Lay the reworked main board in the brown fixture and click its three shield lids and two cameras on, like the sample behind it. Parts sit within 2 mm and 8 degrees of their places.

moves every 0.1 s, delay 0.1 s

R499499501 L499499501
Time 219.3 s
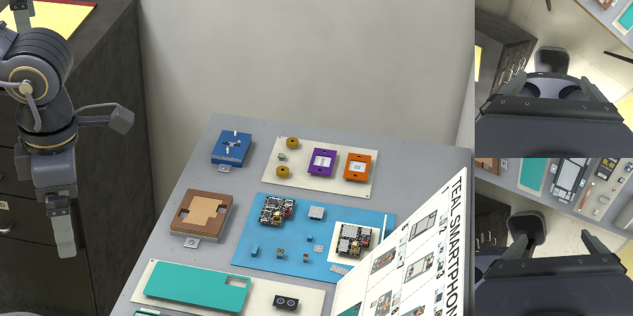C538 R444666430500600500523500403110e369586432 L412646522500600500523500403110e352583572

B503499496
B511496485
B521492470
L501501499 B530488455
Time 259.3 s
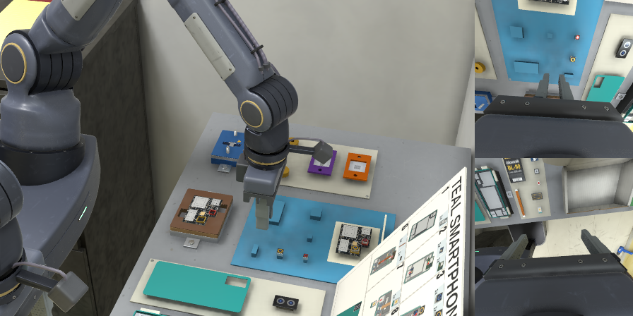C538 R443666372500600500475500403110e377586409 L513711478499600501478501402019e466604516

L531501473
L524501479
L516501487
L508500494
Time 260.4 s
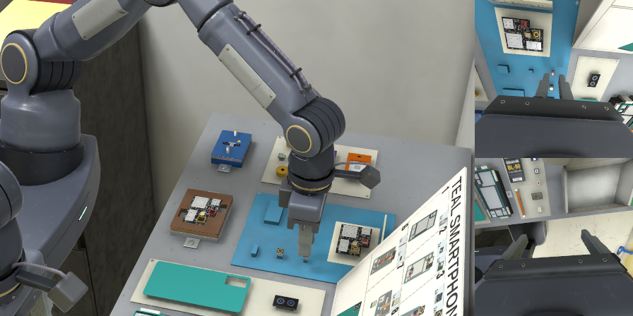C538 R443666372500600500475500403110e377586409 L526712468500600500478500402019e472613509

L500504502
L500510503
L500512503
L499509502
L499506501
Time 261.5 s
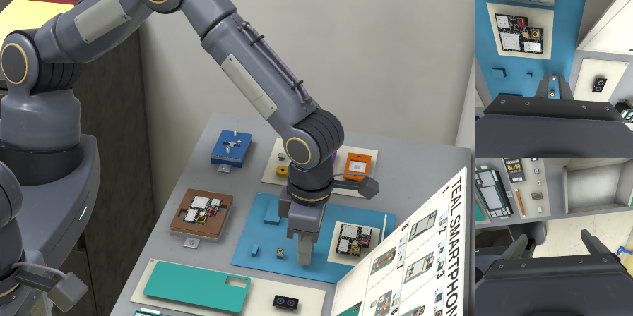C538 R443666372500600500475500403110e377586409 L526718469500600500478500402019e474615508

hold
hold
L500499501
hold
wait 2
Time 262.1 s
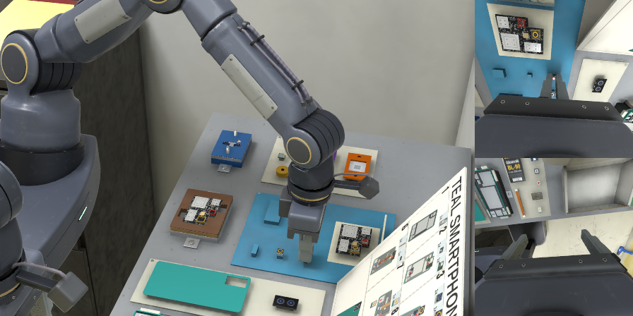C538 R443666372500600500475500403110e377586409 L526718469500600500478500402007e474615508

L499498501
L499491501
L498484502
L490483506
L481487512e490483514
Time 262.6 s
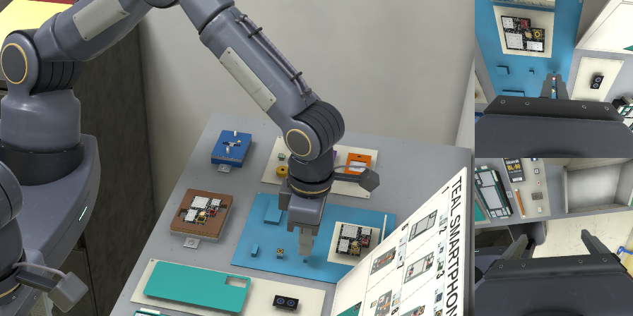C538 R443666372500600500475500403110e377586409 L524713469500600500478500402007e472612510

L471492520
L463496525
L458498528
L458499529
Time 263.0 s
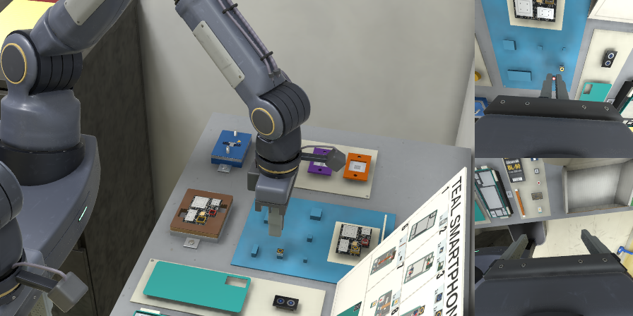C538 R443666372500600500475500403110e377586409 L509711479501600500478500402007e464601519

L458500528
L460502527
L466503522
L473504518
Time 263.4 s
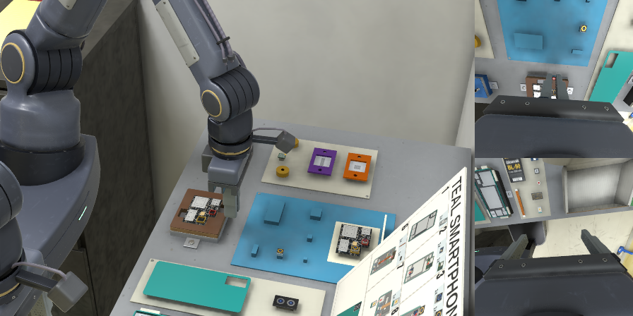C538 R443666372500600500475500403110e377586409 L492711489501600500478500402007e455594526

L483504512
L490503507
hold
hold
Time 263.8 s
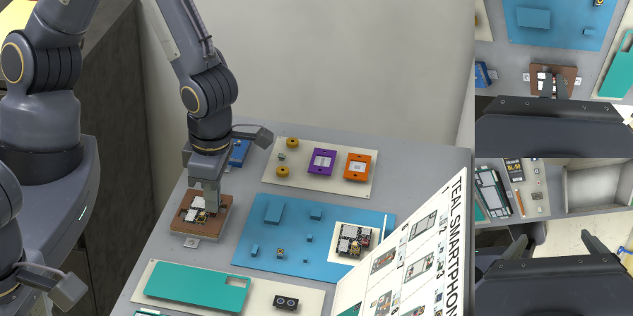C538 R443666372500600500475500403110e377586409 L487713492500600500478500402007e453593527

hold
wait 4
L499502501
L499504501
L499504501
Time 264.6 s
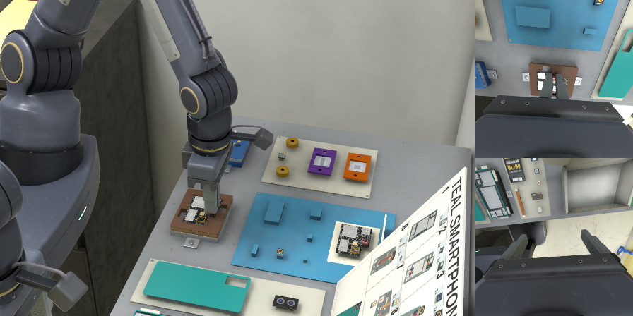C538 R443666372500600500475500403110e377586409 L487714492500600500478500402007e454593527

L499503501
L499503501
L499504501
L498504502
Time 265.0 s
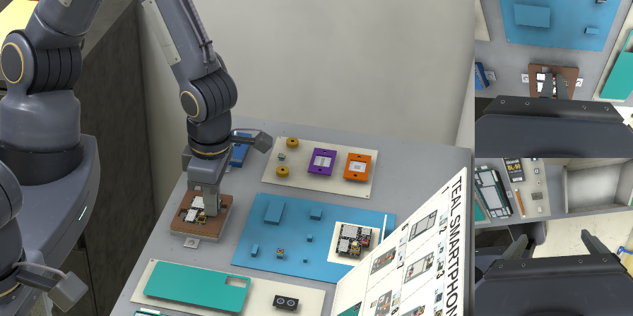C538 R443666372500600500475500403110e377586409 L487715492500600500478500402007e454593526

L498506502
hold
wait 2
L499502501
L499500501500500501510
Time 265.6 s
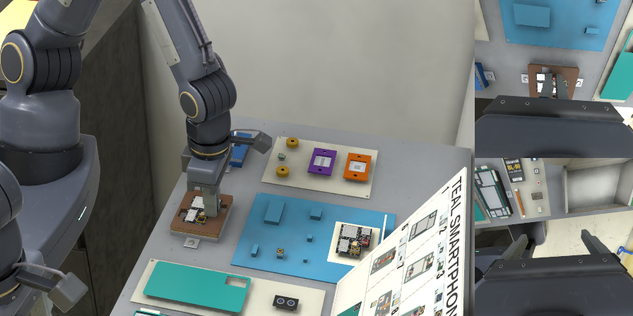C538 R443666372500600500475500403110e378586409 L487715492501600500478500402007e454593526

L499500501500500500505
hold
hold
hold
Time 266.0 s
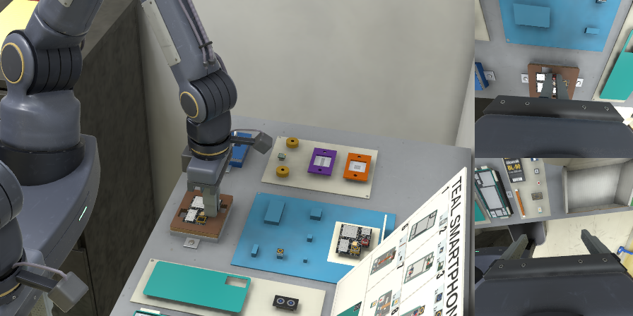C538 R443666372500600500475500403110e377586409 L487715492500600500478500402013e454593526

hold
L500499501
L500495501
L501490499500500500510
L507490493
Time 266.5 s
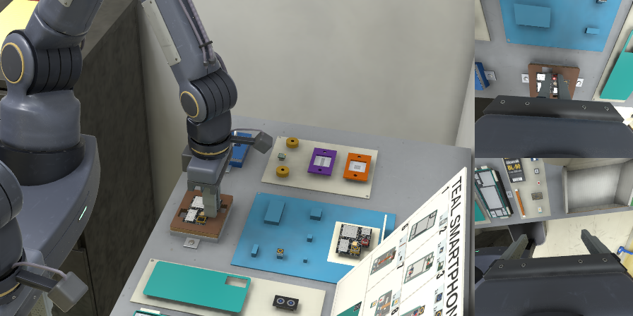C538 R443666372500600500475500403110e377586409 L487714493500600500478500402012e453593527

L516493486
L528496478
L534498473
L537499470
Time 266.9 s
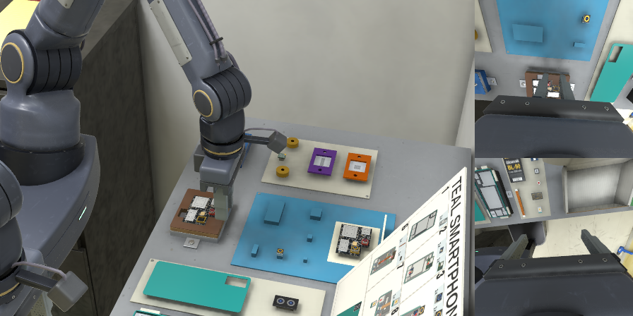C538 R443666372500600500475500403110e377586409 L497711485500600500478500402022e459597522

L536500471
L531501475
L524501480
L515501487
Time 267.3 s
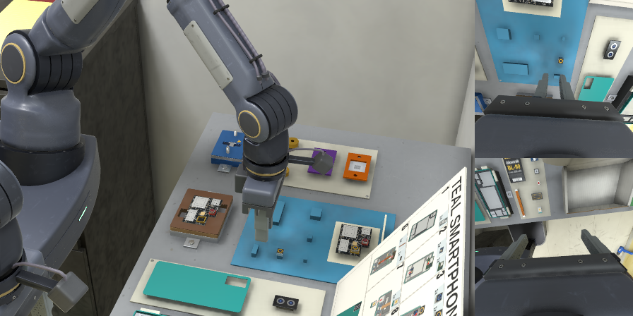C538 R443666372500600500475500403110e377586409 L512712473500600500478500402022e467605514

L508501494
L503500498
hold
hold
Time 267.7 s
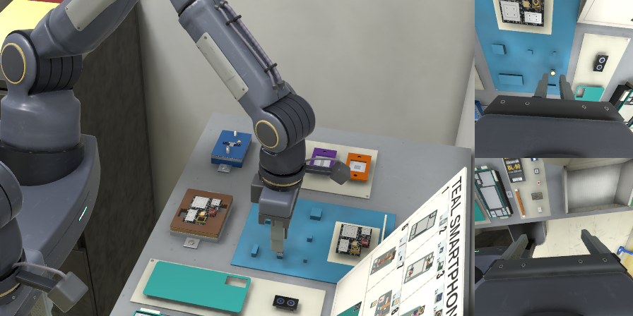C538 R443666372500600500475500403110e377586409 L515712470500600500478500402022e468607512

hold
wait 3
L500505502
L501510503
L500511503
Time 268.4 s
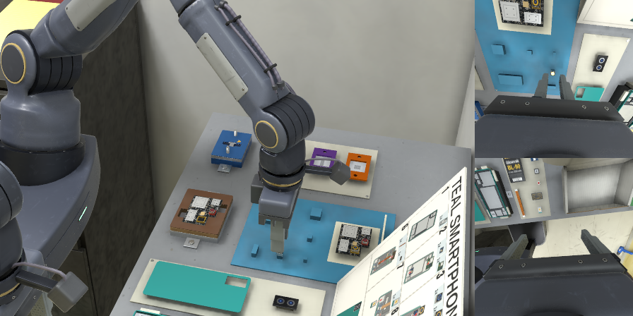C538 R443666372500600500475500403110e377586409 L515714471500600500478500402022e469608512

L499509502
L499506501
L500503501
hold
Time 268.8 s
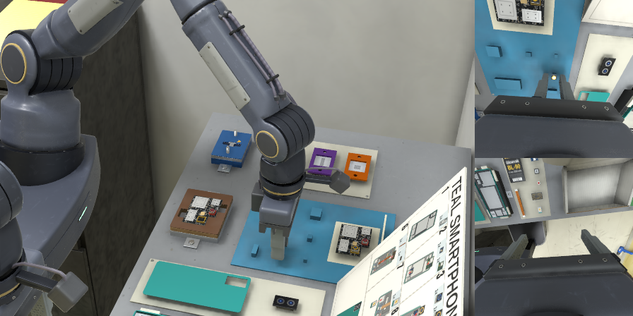C538 R443666372500600500475500403110e377586409 L515717471500600500478500402022e470609511

hold
L499499501500500500478
hold
hold
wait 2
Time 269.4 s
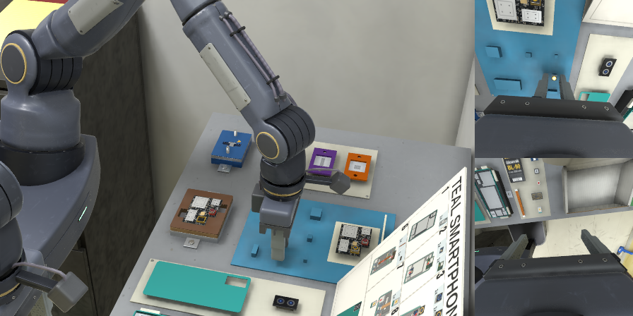C538 R443666372500600500475500403110e377586409 L516718471500600500478500402011e470609511

hold
L499498500
L499491500
L497484502
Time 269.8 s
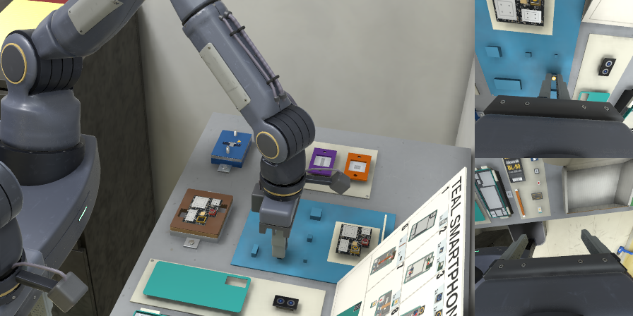C538 R443666372500600500475500403110e377586409 L515716471500600500478500402010e469608511

L489484507
L479488512
L468492519
L458496524
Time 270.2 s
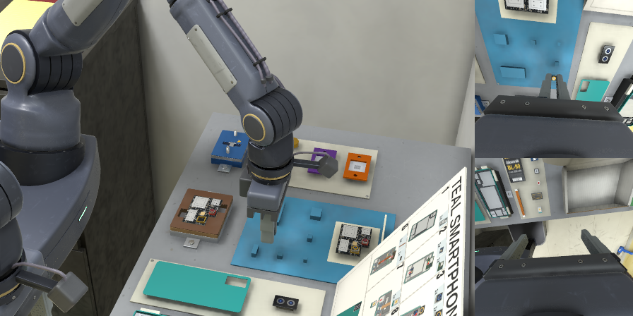C538 R443666372500600500475500403110e377586409 L507711475500600500478500402010e463601516

L455499525
L456501525
L462503522
L469504517
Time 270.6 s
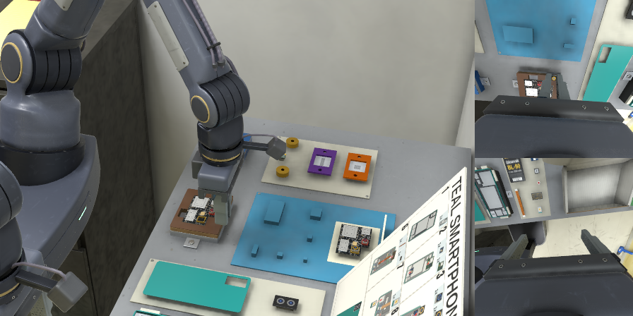C538 R443666372500600500475500403110e377586409 L488711485501600500478500402010e453593523

L479504512
L489503506
hold
L499500501
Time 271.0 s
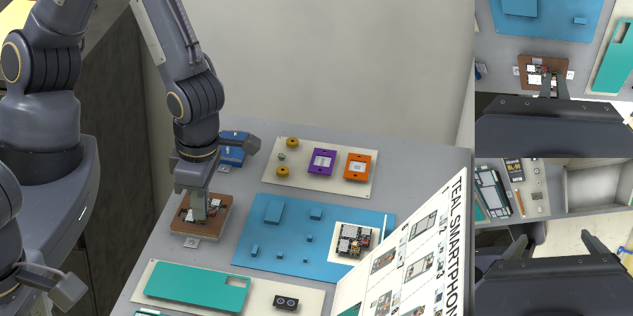C538 R443666372500600500475500403110e377586409 L482713488500600500478500402010e451592524

hold
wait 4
L500501501
L500504501
L500504501
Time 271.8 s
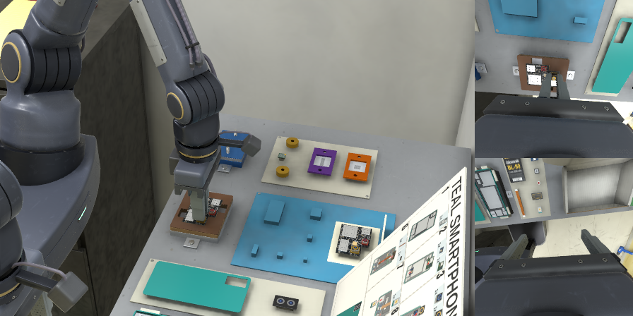C538 R443666372500600500475500403110e377586409 L482714488500600500478500402010e452592524

L499503501
L499503501
L499504501
L499504502
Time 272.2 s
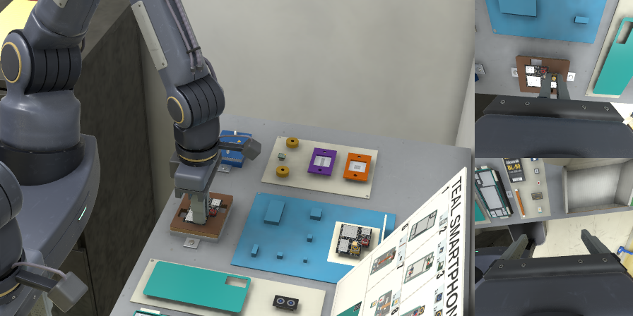C538 R443666372500600500475500403110e377586409 L482715488500600500478500402010e453593523

L498505502
hold
L498505502
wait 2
L499502502
L499500501500499501510
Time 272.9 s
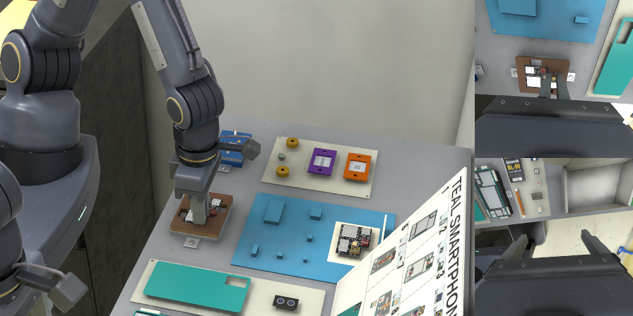C538 R443666372500600500475500403110e378586409 L482715488501600500478500402010e453593523

L499499501500499501505
L499499501500500500500
hold
hold
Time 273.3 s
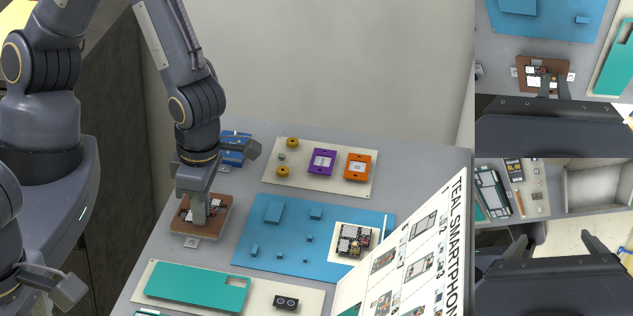C538 R443666372500600500475500403110e377586409 L482715488500600500479500402015e453593523

L500494501
L499488501500500500540
L498480502500500500540
L497473504500500500540
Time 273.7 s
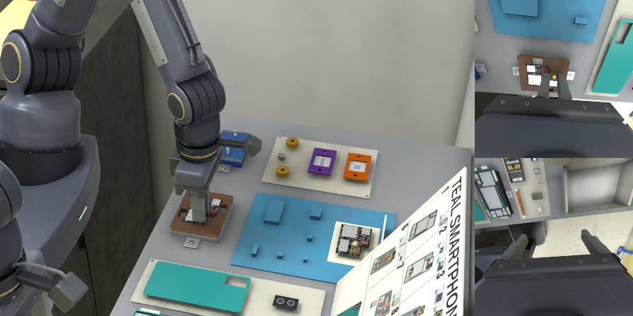C538 R443666372500600500475500403110e377586409 L482712488500600500479500402015e450591526

L493468508500500500540
L490467512500500500540
L488470514500500500540
L488476514500500500540
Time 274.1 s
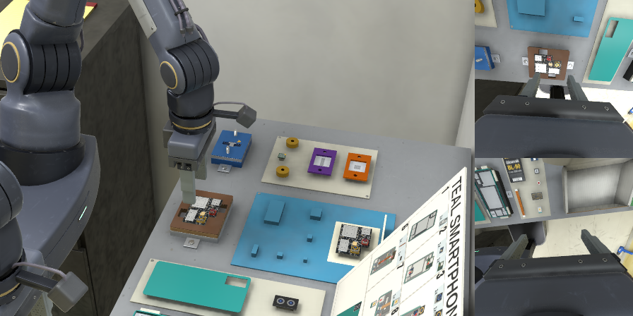C538 R443666372500600500475500403110e377586409 L479698491500600500479500402057e440586537

L490482511500500500535
L493489508
L496495504
hold
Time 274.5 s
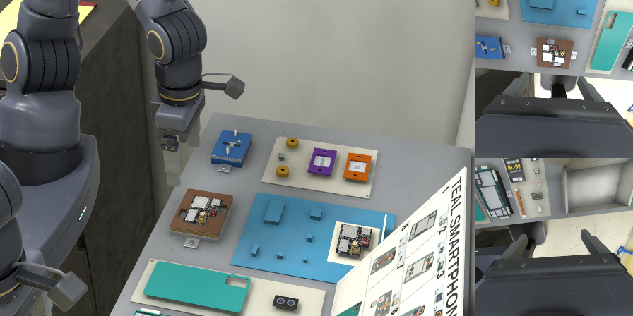C538 R443666372500600500475500403110e378586409 L475691495500600500479500402100e434585543

hold
hold
hold
hold
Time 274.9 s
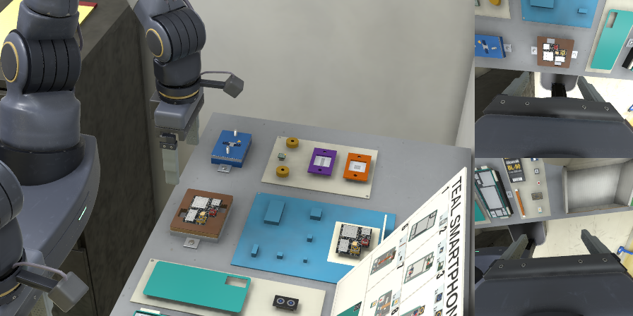C538 R443666372500600500475500403110e378586409 L475691495500600500479500402100e435585543

hold
hold
hold
hold
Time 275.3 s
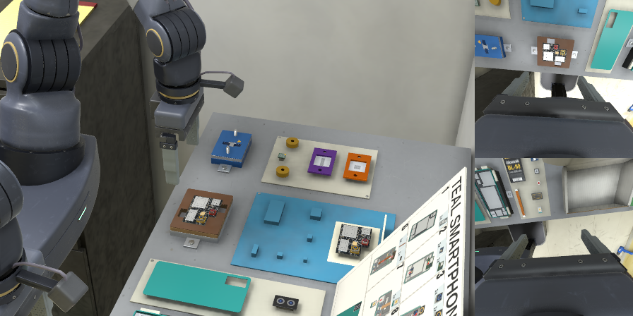C538 R443666372500600500475500403110e378586409 L475691495500600500479500402100e435585543

done
